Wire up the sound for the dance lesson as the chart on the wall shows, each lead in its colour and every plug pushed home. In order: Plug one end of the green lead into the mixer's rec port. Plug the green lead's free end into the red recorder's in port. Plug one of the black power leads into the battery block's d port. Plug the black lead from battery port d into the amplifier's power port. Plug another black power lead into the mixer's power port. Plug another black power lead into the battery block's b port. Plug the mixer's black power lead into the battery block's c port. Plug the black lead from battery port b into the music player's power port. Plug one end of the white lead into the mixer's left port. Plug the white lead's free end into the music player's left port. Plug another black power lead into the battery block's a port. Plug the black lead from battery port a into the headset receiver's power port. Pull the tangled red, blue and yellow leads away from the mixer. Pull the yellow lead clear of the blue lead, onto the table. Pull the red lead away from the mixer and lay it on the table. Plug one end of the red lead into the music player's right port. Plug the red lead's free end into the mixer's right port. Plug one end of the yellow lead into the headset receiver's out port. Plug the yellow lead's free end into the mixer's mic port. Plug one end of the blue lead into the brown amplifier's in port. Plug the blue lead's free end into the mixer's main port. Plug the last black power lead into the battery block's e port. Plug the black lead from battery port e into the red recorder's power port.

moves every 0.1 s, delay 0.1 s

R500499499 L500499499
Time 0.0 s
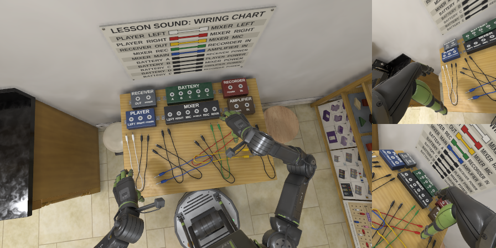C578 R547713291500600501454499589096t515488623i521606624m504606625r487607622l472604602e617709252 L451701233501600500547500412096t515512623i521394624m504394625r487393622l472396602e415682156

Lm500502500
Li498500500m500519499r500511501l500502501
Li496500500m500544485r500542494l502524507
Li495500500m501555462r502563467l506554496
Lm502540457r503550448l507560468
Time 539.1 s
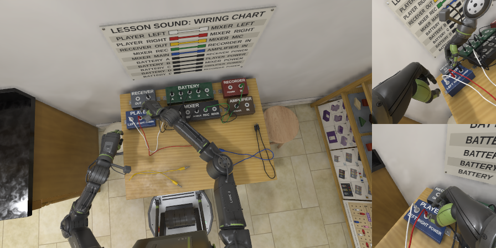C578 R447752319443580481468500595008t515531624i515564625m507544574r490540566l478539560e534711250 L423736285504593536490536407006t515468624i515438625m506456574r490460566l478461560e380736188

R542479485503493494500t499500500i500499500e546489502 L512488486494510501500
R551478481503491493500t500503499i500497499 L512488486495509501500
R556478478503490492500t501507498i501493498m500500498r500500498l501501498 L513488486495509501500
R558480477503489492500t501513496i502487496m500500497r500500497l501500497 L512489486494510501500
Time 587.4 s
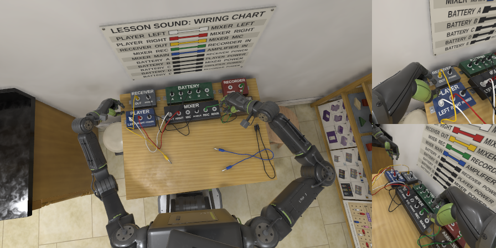C578 R547725316468594493438485577006t515532625i516561626m506543574r490540566l479539560e623695244 L419742318553585504505501400003t515466623i516440625m506456574r490460566l479461559e410737228

R558492496491488499500 L486487443499518505500
R557492496491488499500 L485488443500518505500
R552493496492489499500 L486489447500516505500
R545494496493490498500 L488490453500514504500e478491470
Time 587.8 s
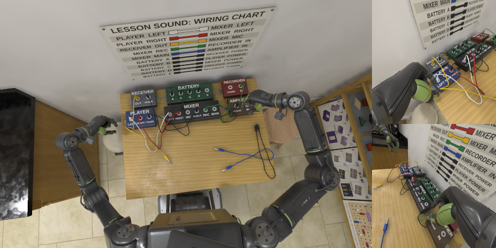C578 R572721314470592476426494566006t515532625i516561626m506543574r490540566l479539560e625693241 L412737293545589491480500402006t515469625i516438625m506456575r490460566l479461559e400736215

R535495497494492498500 L491493462500512503500e477487471
R526496497496494498500 L493495472500509502500e481486476
R514498498 L496497485500505501500e489491487
R504499499499499499500
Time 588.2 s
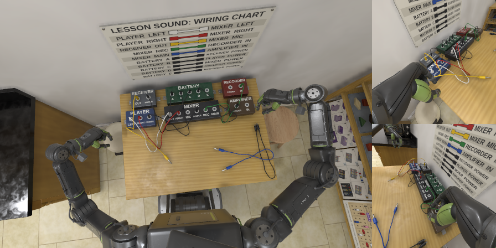C578 R586719313475591467419499558006t515532625i516561626m506543574r490540566l479539560e623691244 L409734279539591486466500406006t515469625i516438625m506456575r490460566l479461559e391732202

L500499499
hold
hold
hold
R500500499 L499500498
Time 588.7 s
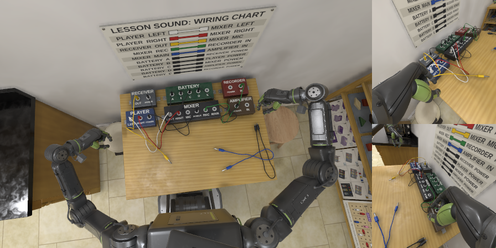C578 R587719313476591466419500558006t515532625i516561626m506543574r490540566l479539560e622691245 L409734278539591485465500406006t515469625i516438625m506456575r490460566l479461559e390731201

hold
hold
hold
B498502504
B494508517
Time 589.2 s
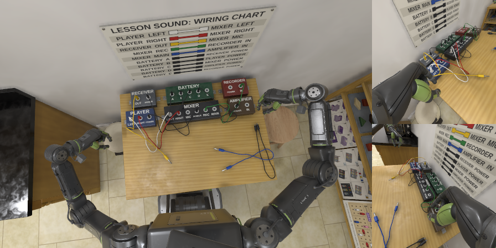C578 R587719313476591466419500558006t515532625i516561626m506543574r490540566l479539560e622691245 L408734278539591485465500406006t515469625i516438625m506456575r490460566l479461559e390731201

B487517534
B480524550
B476528559
B474530563
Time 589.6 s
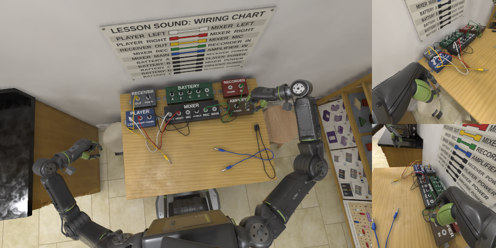C578 R569720315478591464414500550006t515532625i516561626m506543574r490540566l479539560e611691249 L395734264540591489474499403006t515469625i516438625m506456575r490460566l479461559e383731184

B475530561
B479526553
B485518539
L503498503500500500500 B491510521
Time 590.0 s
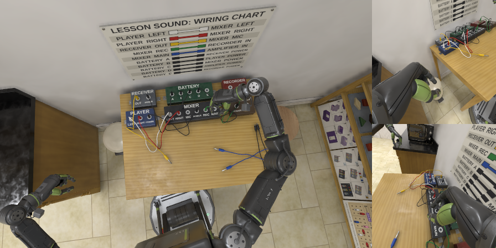C578 R531719310486591461406500534006t515532625i516561626m506543574r490540566l479539560e585691255 L369734228542591497492500400006t515469625i516438625m506456575r490460566l479461559e373731150

L504498503
hold
hold
hold
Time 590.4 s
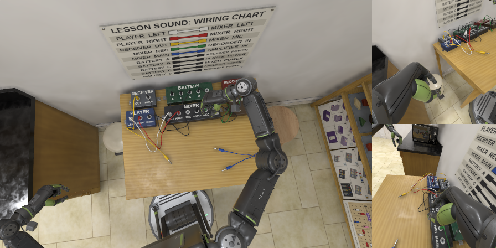C578 R525719309487591460405500531006t515532625i516561626m506543574r490540566l479539560e579691256 L366734222542591498496500400006t515469625i516438625m506456575r490460566l479461559e372731143

hold
hold
hold
hold
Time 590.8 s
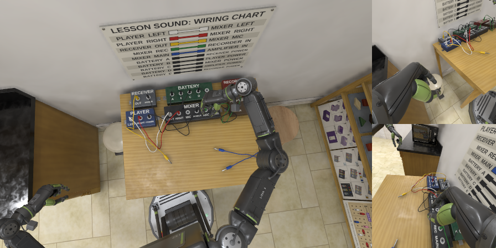C578 R525719309487591460405500530006t515532625i516561626m506543574r490540566l479539560e580691256 L366734222542591498496500400006t515469625i516438625m506456575r490460566l479461559e372731143

hold
R497495496502504499500
R493491492504509499500
R489492488507514498500
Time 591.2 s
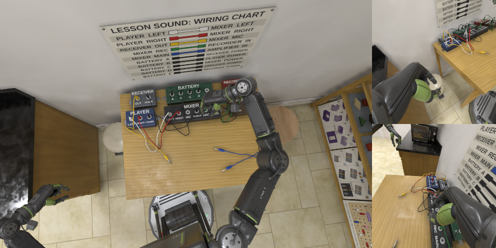C578 R524719309487591461406500533006t515532625i516561626m506543574r490540566l479539560e581691255 L366734222542591498496500400006t515469625i516438625m506456575r490460566l479461559e372731143

R485497485508518496500
R480501482509522495500
R477505480511525494500
R475507478511526492500
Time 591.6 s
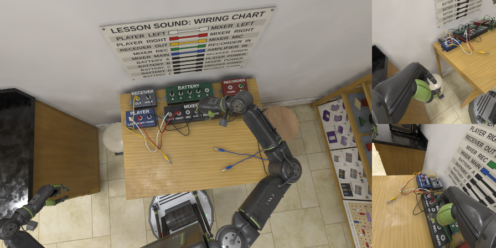C578 R518718304485596476417501556006t515532625i516561626m506543574r490540566l479539560e591689247 L366734222542591498496500400006t515469625i516438625m506456575r490460566l479461559e372731143

R473508477509526492500
R473510479508526491500
R474511480507527490500
R474512481506527489500
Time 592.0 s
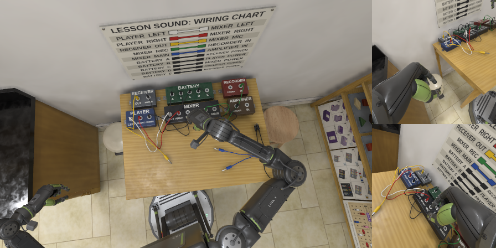C578 R507723296493600495445500584006t515532625i516561626m506543574r490540566l479539560e592689246 L366734222542591498496500400006t515469625i516438625m506456575r490460566l479461559e372731143

R474514482505527488500
R474515482504527487500e438507537
R475516482503527487500e432505532
R475517482501526487500e430497526
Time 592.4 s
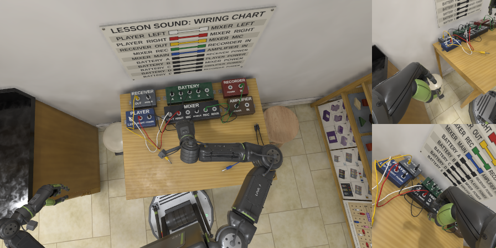C578 R496729288509600503482499598006t515532625i516561626m506543574r490540566l479539560e572692260 L366734222542591498496500400006t515469625i516438625m506456575r490460566l479461559e372731143

R475519482499525487500e429482520
R477521483498525486500e429468513 Le500501502
R478522485498526486500e428466505 Le500500503
R478523486497526487500e431479497 Le500500503
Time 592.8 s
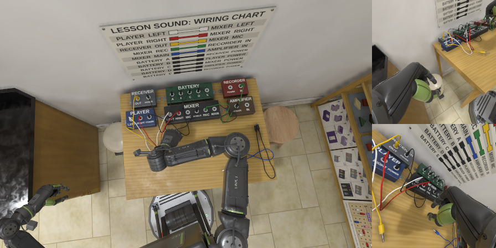C578 R486737281529596496520498598006t515532625i516561626m506543574r490540566l479539560e542685269 L366734222542591498496500400006t515469625i516438625m506456575r490460566l479461559e372731143

R478526485496525489500e437495492
R480530486494524490500e443507488 Le500498500
R481533487494523491500e449515485
R484534488495519493500e457521484 Le498501500
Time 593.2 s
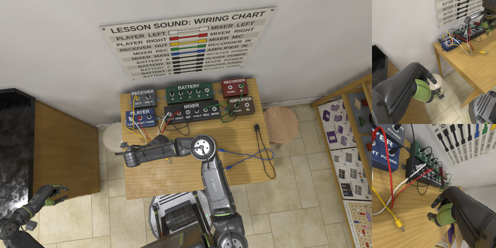C578 R476749274540588477555497584006t515532625i516561626m506543574r490540566l479539560e514681266 L365734222542591498496500400006t515469625i516438625m506456575r490460566l479461559e373731143

R488530490496515495500e468525485
R493526494497510497500
R497524496497506498500
R499518498
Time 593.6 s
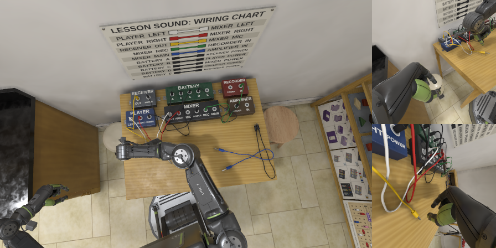C578 R470762270541583461573496569006t515532625i516561626m506543574r490540566l479539560e500691260 L365734222542591498496500400006t515469625i516438625m506456575r490460566l479461559e372731143

R500513499e496515495
R501507499
hold
hold
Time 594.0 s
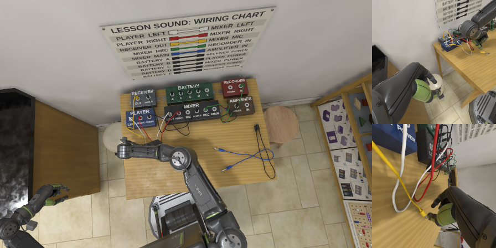C578 R469769269541582459574496567006t515532625i516561626m506543574r490540566l479539560e498697257 L366734222542591498496500400006t515469625i516438625m506456575r490460566l479461559e372731143

hold
R501499499500501500500
hold
R501504500
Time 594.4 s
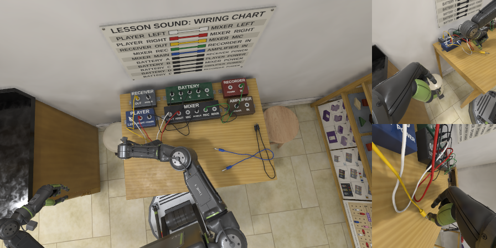C578 R469769269541582459575496566006t515532625i516561626m506543574r490540566l479539560e498698258 L366734222542591498496500400006t515469625i516438625m506456575r490460566l479461559e372731143

R501511501e497512496
R501516500e498519494
R501518500e497521492
R501516500e497517492
